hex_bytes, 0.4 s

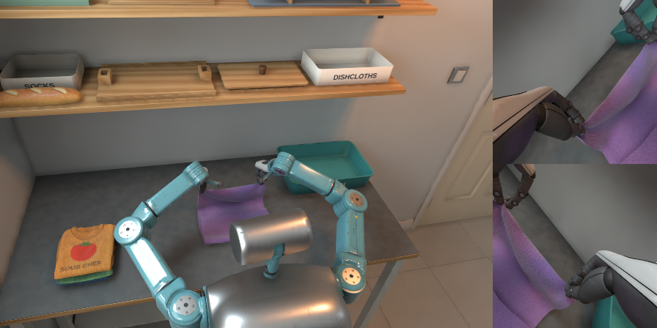R 127 1027 1115, -2 100 8, -45 -8 89, 0, tips 13 42 124, 21 45 124, 4 53 127. L -105 1027 1057, 0 100 8, 5 8 -100, 0, tips 14 -39 125, 23 -53 126, 3 -53 126. Base. Camera 1950, 4 64 77, 100 -7 0

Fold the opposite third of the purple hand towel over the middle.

8117A97F9810805801FF78008008008008008008008008008038557F7800800800FFF800800800800800800800800800800800800
